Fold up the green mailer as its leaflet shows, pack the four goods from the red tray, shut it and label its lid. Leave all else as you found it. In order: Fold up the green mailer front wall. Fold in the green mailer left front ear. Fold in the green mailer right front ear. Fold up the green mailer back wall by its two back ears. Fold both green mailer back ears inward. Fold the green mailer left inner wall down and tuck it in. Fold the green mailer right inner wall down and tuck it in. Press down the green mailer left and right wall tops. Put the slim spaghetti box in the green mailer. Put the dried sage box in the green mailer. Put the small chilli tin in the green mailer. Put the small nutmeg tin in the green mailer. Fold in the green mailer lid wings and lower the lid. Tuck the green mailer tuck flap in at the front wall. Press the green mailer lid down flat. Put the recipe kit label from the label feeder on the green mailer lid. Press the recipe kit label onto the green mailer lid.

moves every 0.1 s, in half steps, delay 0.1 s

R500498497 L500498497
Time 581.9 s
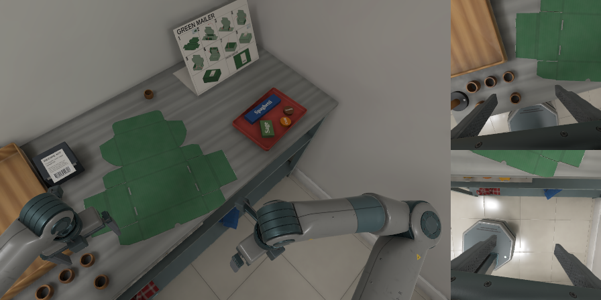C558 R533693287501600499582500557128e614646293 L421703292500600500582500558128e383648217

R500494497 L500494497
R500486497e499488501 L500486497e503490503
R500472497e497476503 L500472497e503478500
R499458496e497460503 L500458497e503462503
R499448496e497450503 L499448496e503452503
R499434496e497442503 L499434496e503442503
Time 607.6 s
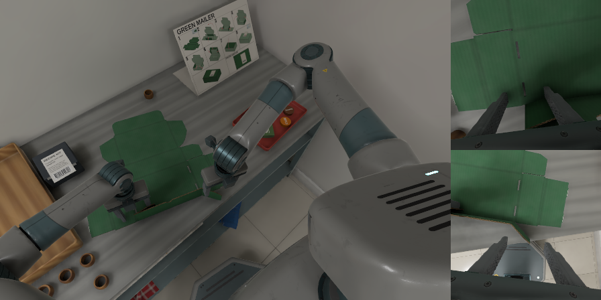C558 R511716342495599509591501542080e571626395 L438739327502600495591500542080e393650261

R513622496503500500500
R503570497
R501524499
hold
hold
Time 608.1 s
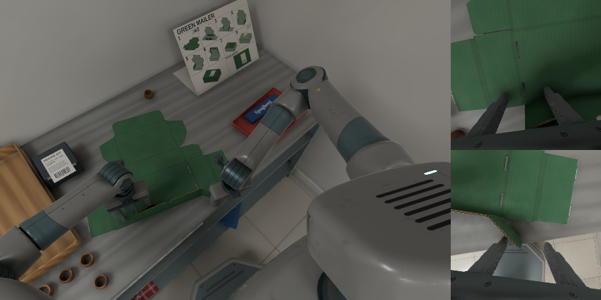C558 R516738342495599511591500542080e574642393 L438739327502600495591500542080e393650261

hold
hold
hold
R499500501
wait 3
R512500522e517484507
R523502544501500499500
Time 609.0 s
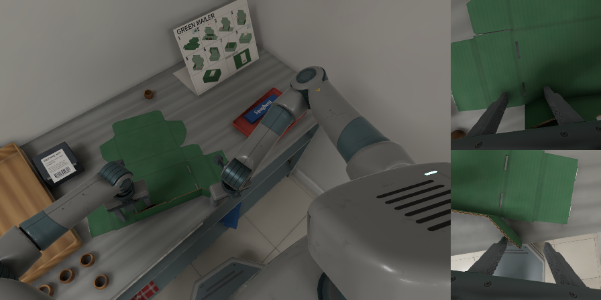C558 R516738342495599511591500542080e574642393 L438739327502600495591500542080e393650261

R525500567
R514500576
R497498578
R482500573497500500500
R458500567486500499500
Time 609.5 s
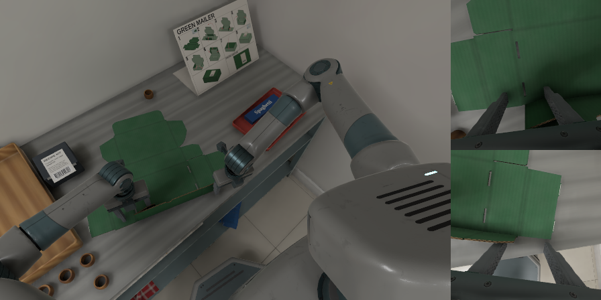C558 R518738355495599511591500542081e582636395 L438739327502600495591500542080e393650261

R436500560472500498500
R414500539463500495500
R404498516462500494500
R409496488473500497500
R421498469
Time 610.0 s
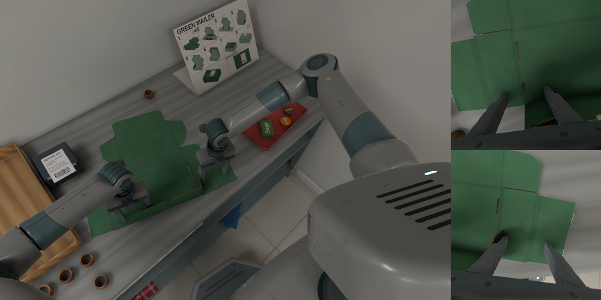C558 R503738364499599490591505542080e577632395 L438739327502600495591500542080e393650261

R442500453501500499500e426504486
R456500445510500496500
R470500446514500495500
R484500452513500494500 L501518499
R493500468 L501504499
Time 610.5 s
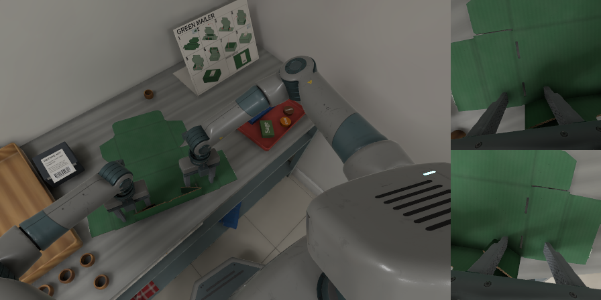C558 R492738355501600492591502542080e562633392 L438739327502600495591500542080e393650261

R498500489 L497490500499500499500
R502500520494500503500 L482488513497500494500
R504498547490500507500 L463488530498500489500
R503496572487500506500 L448492549496500487500e503484521
R499498589488500505500 L437494562496500487500
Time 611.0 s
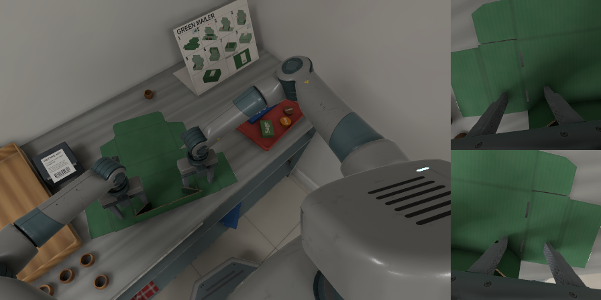C558 R492738355502600492591502542080e561633392 L435739329505600494591498542080e393650261

R499500598493502504500 L432496568
R497500602 L431498570
R491494604504500504500 L429494577507498502500
R488490610512500508500 L426488582512498505500
R485486615516500509500 L424484586518500508500
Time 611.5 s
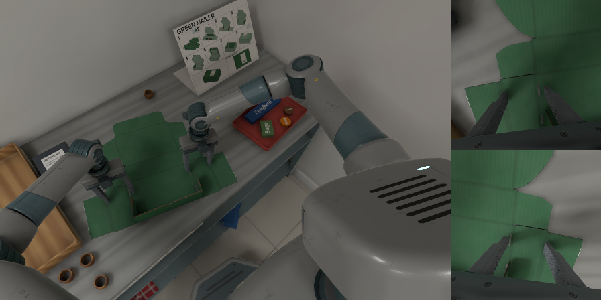C558 R490738378498599487591507541080e567633394 L419738345511599493590493542080e395647268

R485484612519500510500 L429482585519500510500e515488538
R490488579 L450488561
R495494539508500503500 L473492532508500503500
R499498511 L492496509504500502500
hold
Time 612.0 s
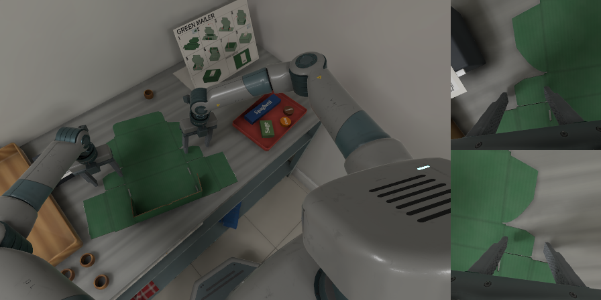C558 R487736395493600496591508542080e569631394 L408735359507600502591492542080e398646275

hold
hold
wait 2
R504500496 L503498497
hold
hold
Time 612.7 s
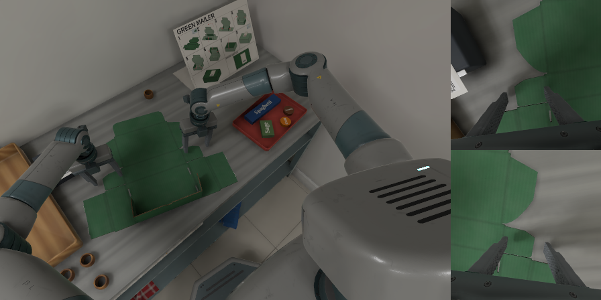C558 R487736396493600497591507542080e569631394 L408735359507600503591492542080e397645274

hold
hold
R502498493500500500470 L502498496500500500470
R503496489 L502498493500502500500
R504496486500502503500 L502498490
R505498488 L503500489
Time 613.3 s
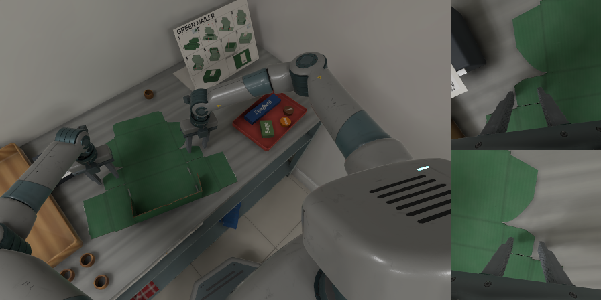C558 R488736395493600497591507542050e569631394 L408735359507600503591492541050e397645274

R503508489 L503508492
R502518493 L503518495
R500524497 L501524499
R499522499e485512495 L501522499
R497514497 L506514500
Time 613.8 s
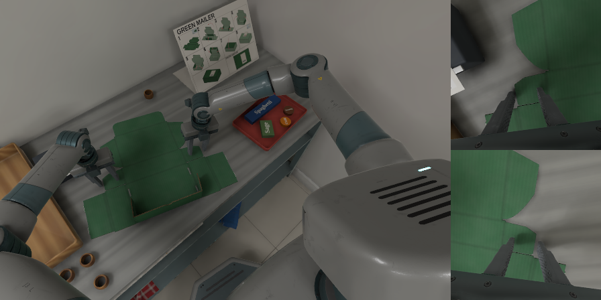C558 R488738393492600497591508541050e570633394 L408738357507600503591492541050e397647273

R493504495 L511506501
R491500492 L514500504
R489500494500500500500 L515500505
R493498495
L511498503
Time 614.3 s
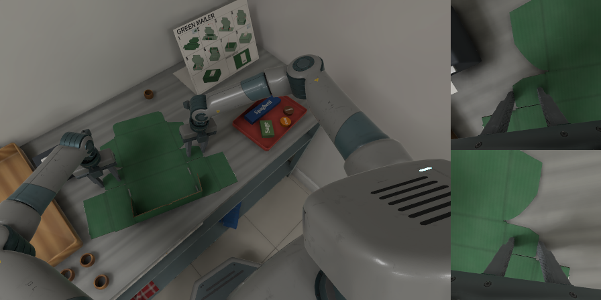C558 R487740392493600497591508541051e568633394 L409740358506600503591493541052e398648274

hold
hold
R497494497 L510496502
L507494502
R497490497 L507490502
R496486496 L507486502
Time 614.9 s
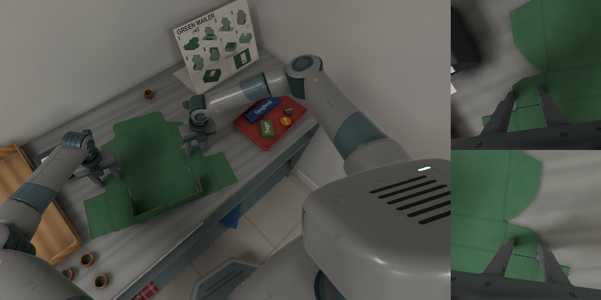C558 R487740392493600497591507541052e567633394 L409740358506600502591494541052e398648274

R496478496 L510478502
R493472493 L513472502
R486464491 L519464507
R478458487 L526458509
R470452484 L536452513
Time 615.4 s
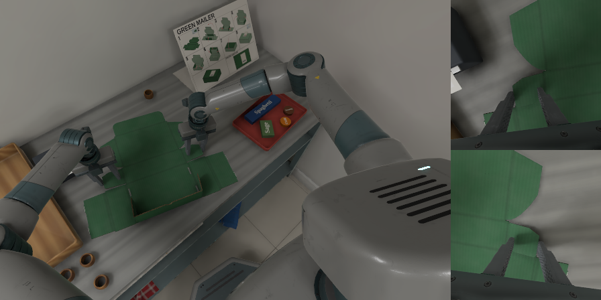C558 R486736392494600497591507541052e568631394 L410736358506600503591494541052e397646274

R460450479498500504500 L544452517502502496500
R450454475494500514500 L555458523506502486500e504488513
R439464471489500523500 L565468528511502477500
R434478468484498536506 L572480530516502464506
R430494466481498544500 L576496531519502456500
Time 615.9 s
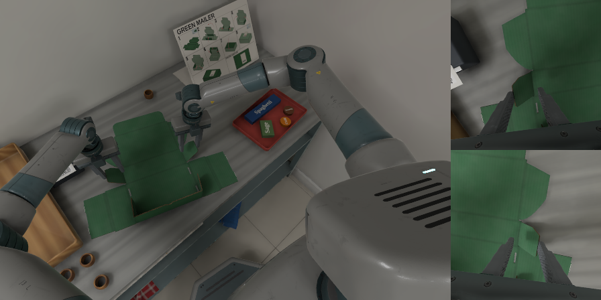C558 R481726390492600497591508540054e565626394 L415726360507600503591492541054e397641276

R431512468477498550500 L576514531521502449500
R435528469478500547510 L571530528520502450500
R443546473482500534500 L562548525515502463500
R453564478490500519492 L550562520
R464578481 L536572513
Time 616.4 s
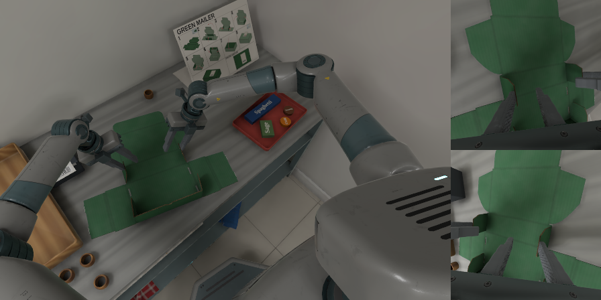C558 R466720383463591483583541537056e571633394 L431720367537591517584460537045e398647273

R478584487 L530566513
R474544486 L532538512
R487528485 L528528502
R494518487 L520520498
R497508494 L506510497
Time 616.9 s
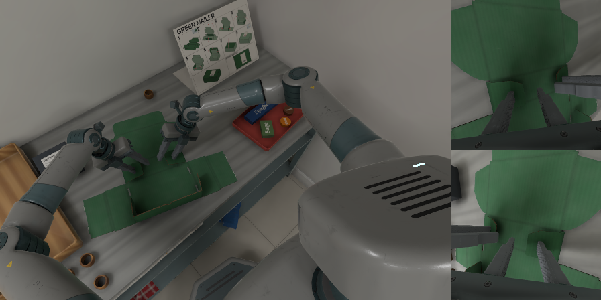C558 R459733381460590481582544537050e566642391 L436733371540590517582456537050e402655275

R505486503 L493484498e496488501
R516464509501502499500e509472510 L483464493500500503500e486474496
R532450515505502488500 L470450487495500512500
R545452514511500477500 L460450479490500525500
R554466519515500465500 L450464475485500532500
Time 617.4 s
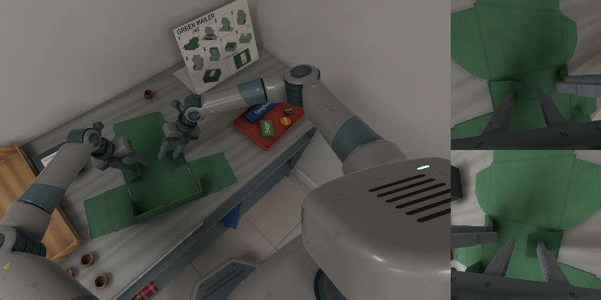C558 R461730381461591483583542537050e567639392 L435730369538591517583458537049e400652274

R560482522515500463500 L443484473482500534500
R553502523511498461500 L447512480476502533500
R544518519506498462500 L455536486467502526500
R537528515504498462500 L462552494462504523500
R533530510502498463500 L466556495461502522500
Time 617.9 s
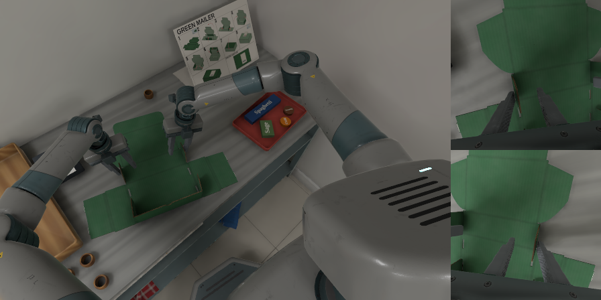C558 R472727385486599491590517540050e561629393 L425728365517599502590484540050e401645281

R524520506500498473500 L479538495472502517500
L490518495
R507500499502500496500
hold
L501498499500500500500
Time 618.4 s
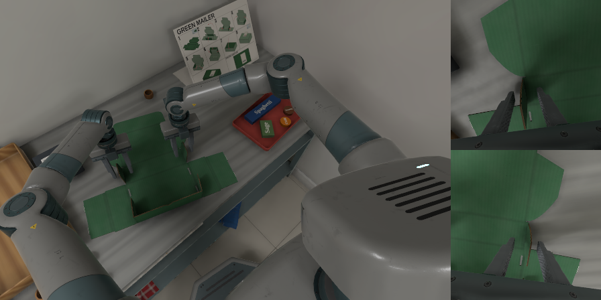C558 R476731387503600491591501541050e552630390 L420736365507599484591500541050e410646293

hold
R500500500
hold
L503498497500500500460
L503498497500500500460
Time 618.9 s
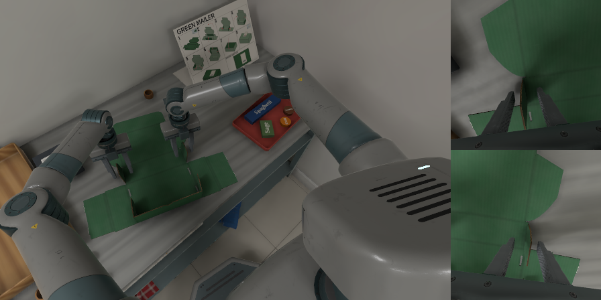C558 R476731387503600492591501541050e552630390 L420736365507598484591500541050e410646293

L503498500500500500461
hold
R502498496 L501496499510500505500
R506496492500500497500 L503492495523500511500e460490455
R508494488 L503486492540500518500
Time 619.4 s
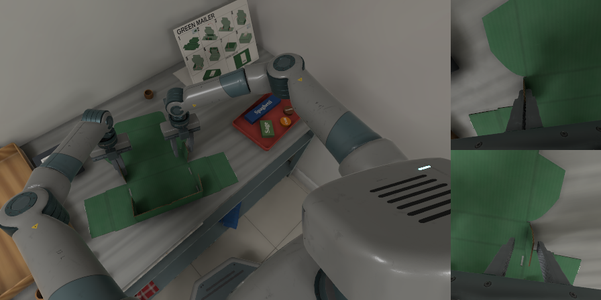C558 R476731387503600492591501541050e552630390 L420736365507599485591500541002e410646293

R507494483 L505484488548500521500
R507496483 L505484485554500521500
R508498482 L508484485554500521500
R509500484 L509486484555502523500
R508502482 L511488482555502523500
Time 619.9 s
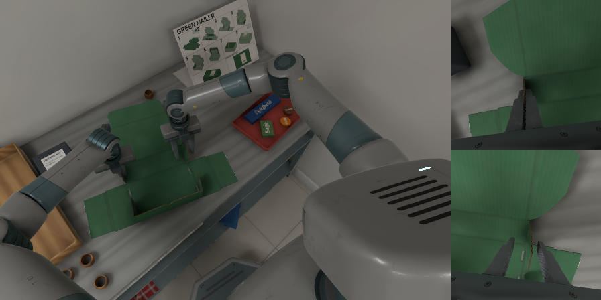C558 R477731384504600492591499541050e553629390 L420733363491598517591501541002e397644274

R509502484 L512490481555502523500
R509504484 L512492481555502523500
R508504485 L512494484548502521500e497550430
L509496489532502515500
hold
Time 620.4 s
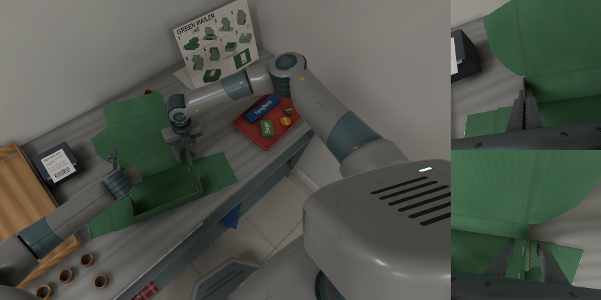C558 R478732381504600492591499541050e554629390 L422730360476581553591500541002e393653256

L504502499504500502500
hold
hold
hold
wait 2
R503496500
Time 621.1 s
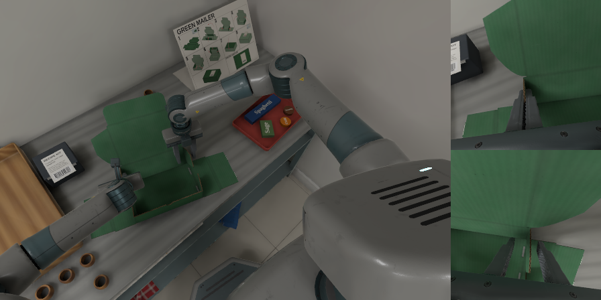C558 R479732380504600492591499541050e554630390 L422730359474577558591500541002e393654253

hold
hold
hold
R503498500500500500460
R503498500500500500460
R503498500500500500460
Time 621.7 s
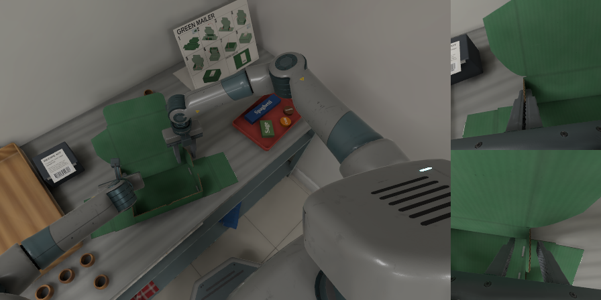C558 R479732381504600492591499541033e554629390 L422730359474577558591500541002e393654253

R501498499500500500483
hold
hold
R501498499 L506502500
R515498505 L518502505
R532498512 L536502513
